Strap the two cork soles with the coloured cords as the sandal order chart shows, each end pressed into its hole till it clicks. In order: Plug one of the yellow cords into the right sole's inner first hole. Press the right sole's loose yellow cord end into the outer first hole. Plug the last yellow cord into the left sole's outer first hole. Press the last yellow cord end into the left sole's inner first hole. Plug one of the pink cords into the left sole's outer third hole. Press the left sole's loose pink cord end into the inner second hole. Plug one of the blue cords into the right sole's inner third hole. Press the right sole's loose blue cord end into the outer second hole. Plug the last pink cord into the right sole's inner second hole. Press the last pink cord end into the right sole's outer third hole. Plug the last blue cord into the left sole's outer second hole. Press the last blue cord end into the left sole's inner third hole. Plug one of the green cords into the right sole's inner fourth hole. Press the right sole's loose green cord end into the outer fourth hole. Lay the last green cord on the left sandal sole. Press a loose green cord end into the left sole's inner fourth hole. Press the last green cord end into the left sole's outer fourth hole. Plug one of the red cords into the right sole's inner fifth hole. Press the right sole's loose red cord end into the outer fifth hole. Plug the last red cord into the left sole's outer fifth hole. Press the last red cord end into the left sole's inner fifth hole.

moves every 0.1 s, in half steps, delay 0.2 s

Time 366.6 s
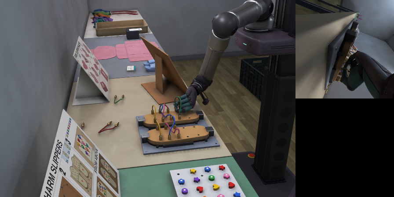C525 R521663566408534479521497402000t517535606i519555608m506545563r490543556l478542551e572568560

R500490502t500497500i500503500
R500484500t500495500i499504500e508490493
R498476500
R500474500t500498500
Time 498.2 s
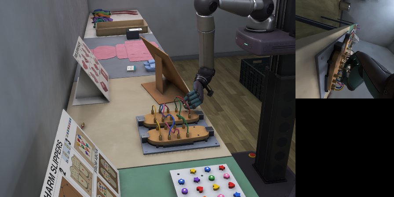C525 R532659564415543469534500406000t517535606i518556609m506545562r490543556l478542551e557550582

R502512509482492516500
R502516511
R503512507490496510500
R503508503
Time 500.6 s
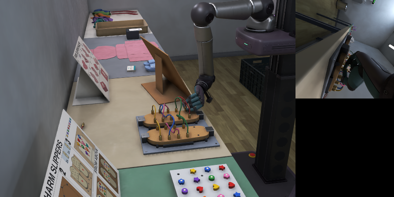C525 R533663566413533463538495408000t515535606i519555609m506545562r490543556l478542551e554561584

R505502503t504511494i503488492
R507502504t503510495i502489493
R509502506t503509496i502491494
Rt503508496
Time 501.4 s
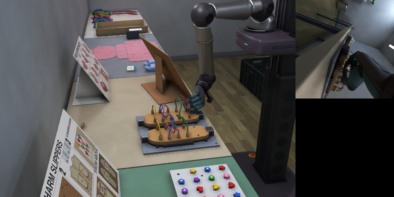C525 R534664566413534463538495408000t516535606i518556609m506545562r490543556l478542551e554562584

Rt503506497
hold
hold
hold
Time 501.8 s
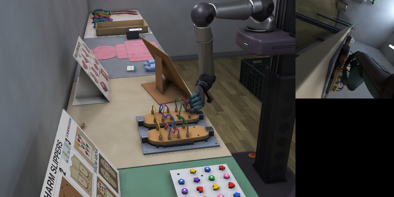C525 R533664566414534463538495408000t516535606i520556609m506545562r490543556l478542551e554562584

Rt503511495i501489493m500500501r500499501l501499501
R503504503t503518490i502484488m500500502
R503506503t504520488i503481486m500500501
R505506505t504521488r499501500
R503506503m500500499l500501500
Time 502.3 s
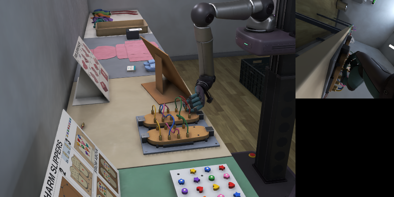C525 R533664566413534463538495408000t516535606i519556609m506545564r490542557l478541551e554562584

hold
R504506501i505480485r500500499
R503506503
R502504500
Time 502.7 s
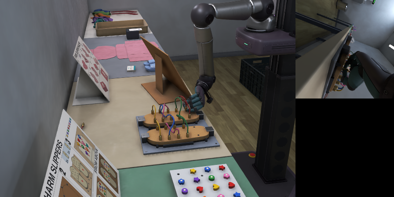C525 R533664566413534463538495408000t515536606i518556609m506545563r490543556l478542551e554562585

R502502500t504516491i504484489
R502500498t501505498i501494497
R500496498t500499500i500501500
R498486498t500496501i500503500
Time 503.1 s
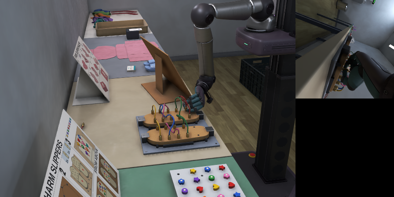C525 R533664566414534463538495408000t515535606i518556609m506545563r490543556l478542551e554562585

R493476496t500495501i499505500
R494470499t501494501i499508499m500499505r500498504l501498503
R498472500t502496499i500505499m500500506r500499504l500499503
R500480502t502501499i500502499m500500506r500498507l501498505
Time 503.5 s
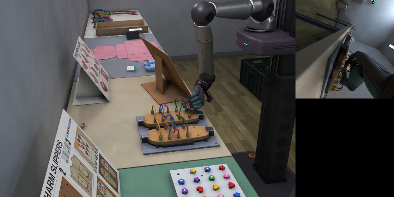C525 R532661565414534463538495408008t515530607i518561609m506545564r490542557l478542552e554559584

Rm500500506l500499502
Rm500499505r500500503l500500502
Rt500505500i500495500m500499504r500500503l500499504
Rr500500503
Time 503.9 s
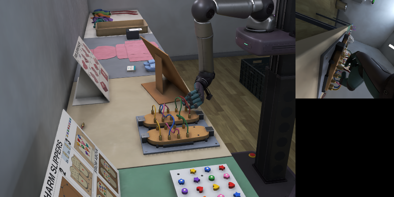C525 R532659565414534463538495408008t517530606i518563608m506544571r490540563l478540556e554557584

Ri500495500
Ri501495500
Rt501501500i501495500
Rt501502500i501495500
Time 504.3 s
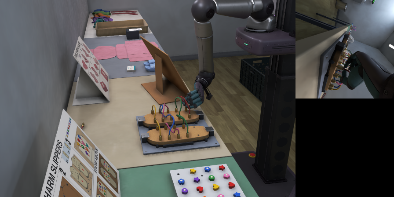C525 R532659565414534463538495408001t517535607i518558608m506543574r490540566l478539560e554557584

Rt500503500i500495499
Rt500503500i501495499
Rt500504499i501495498
Rt500505499i501494498
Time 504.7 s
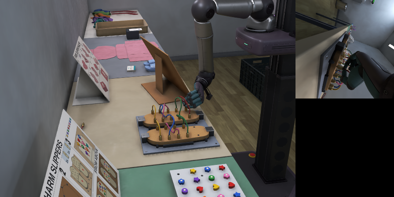C525 R532659565414534463538495408000t518536607i519553609m506543574r490541566l478539560e554557584

Rt500504498i500496497
Rt501510494i502490493m500500497r500500497l501501498
Rt501511494i502489493
R502500502m500500497r500500497l501501497
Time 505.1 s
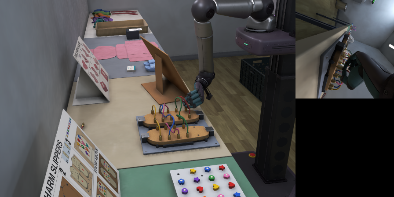C525 R532659565414534463538495408000t518537607i519552609m506543573r490541566l478539559e554557584

R503504503m500500497r500500497l501500497
R503506503m500500497r500500497
R503506503t501511494i502489493m500500497r500500497l500500498
R503508503t501513492i502487491m500500497r500500497l500500498
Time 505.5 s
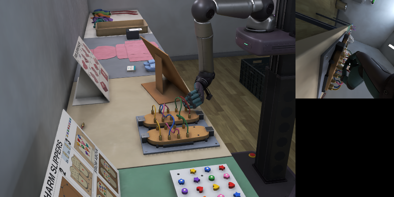C525 R532659565414534463538495408000t518538607i520552608m506543570r490541562l479540556e554557584

R503510503t502515491i503485490m500500497l500500498
R505510505t502516490i504484489m500500497r500501497l500501498
R505512505t502518488i504482487m500500497l500501498
R505514505t503520487i505481486m500501498l500501498
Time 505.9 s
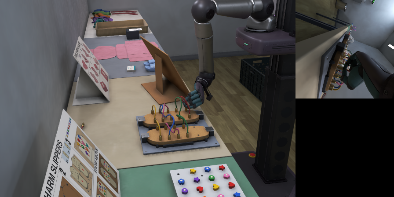C525 R532660565413534463538495408000t518538606i519552608m506544566r490540559l479540554e554558584

R503516505r500501498
Rm500501499l500501499
Rr500501499
Rr499501499
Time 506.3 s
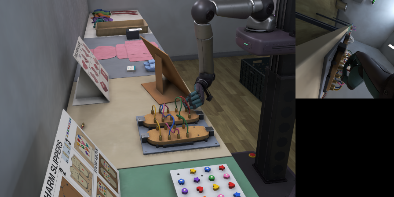C525 R532661566413534463538495408000t517539606i519552608m507544563r490542556l478541551e554559584

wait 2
R503504503t503517489i504483488m500500501r500500501
R502502500t502509495i502492494m500498503r501498503l500499501
R505498503t500494500i499509499m500500506r500498506l501499504
R509498504t500490501i498514500m500499507r500498509l501498505
R521498509t500488502i498515500
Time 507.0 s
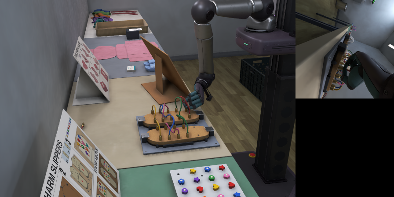C525 R532661566414534463538495407000t517539606i519552608m507544565r490541557l478541552e554558584

R528490512i499509501m500500502
R530464513t500497500i500502500m500500504l500500502
R526432510t500500499
R517398508l500500502
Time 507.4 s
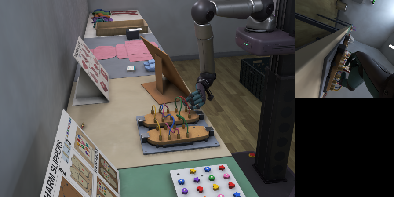C525 R535661567414534463538495407013t517528607i517567607m507543571r490540565l479540556e554559584

R507376506502500502500l500500502
R493366505
R485362501
R488362499498500500500l501499501
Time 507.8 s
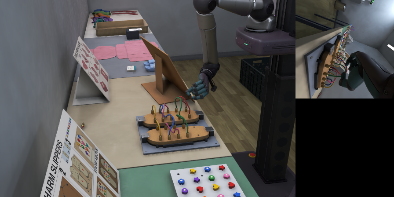C525 R538643568413534463538496407012t517527606i518566608m507543574r490540566l478540559e558539584

R495368497
R502406498
R504450499
R502484502
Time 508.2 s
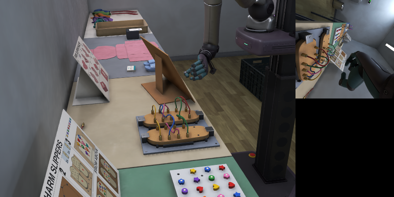C525 R536621567414534463538495408012t517528606i518566608m507543574r490540566l479539560e569515588

hold
hold
hold
B500504500
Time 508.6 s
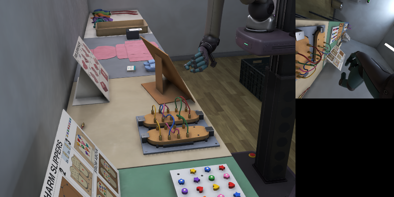C525 R536617567414534463538495408012t517528606i518566608m507543574r490540566l479539560e571513589

B500515500
B500529500
R503500495 B499543500
B499552501
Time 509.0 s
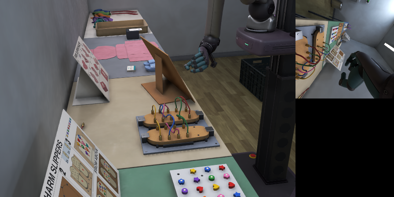C525 R536617565413534463538495408012t517528606i518566608m507543574r490540566l479539560e571513586

B499555501
B499552501
B499544500
B499531500
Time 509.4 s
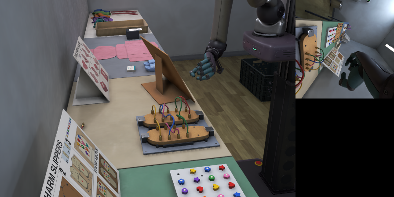C525 R540617539414534463538495408012t517528606i518566608m507543574r490540566l479539560e575513561

B500516500
B504504500
B512499500
B523498500
